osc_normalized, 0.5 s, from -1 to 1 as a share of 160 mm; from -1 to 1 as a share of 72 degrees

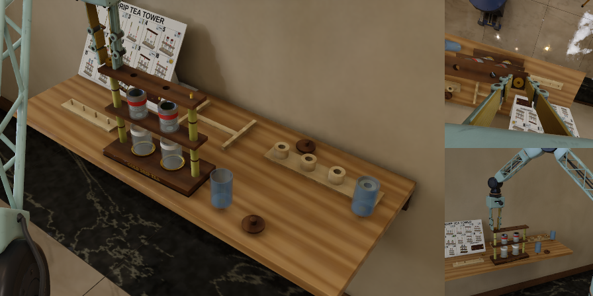R 820 351 309, 0 0 -100, 13 99 0, 39. Base. Camera -164 -387 957, 72 30 -63, 39 -92 0

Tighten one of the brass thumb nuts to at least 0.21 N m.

[0.000, 0.000, 0.000, -0.001, 0.000, -0.059, 0.80, 0.000, 0.000, 0.000]
